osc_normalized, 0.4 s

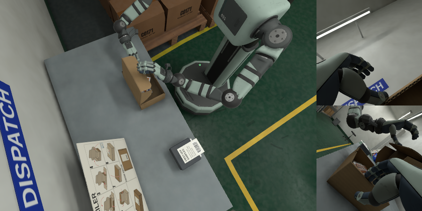R 577 -138 73, 4 49 -87, 4 87 49, 35, tips 12 15 105, 18 63 105, 3 64 105, -10 64 102. L 610 5 248, 86 -50 -9, -8 5 -100, 48, tips 14 -3 104, 18 -64 106, 3 -64 105, -10 -64 102. Base. Camera 754 396 977, -17 -26 -95, -88 48 3

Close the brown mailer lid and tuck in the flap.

[0.000, 0.000, 0.000, 0.000, 0.000, 0.000, 0.50, 0.000, 0.000, 0.000, 0.000, 0.000, 0.000, 0.000, 0.000, 0.000, 0.000, 0.000, 0.000, 0.083, 0.002, 0.000, 0.216, 0.509, -0.066, -0.52, -0.003, 0.006, 0.002, 0.000, -0.035, 0.000, 0.000, -0.032, 0.000, 0.000, -0.035, 0.000, 0.000, 0.000, 0.000]
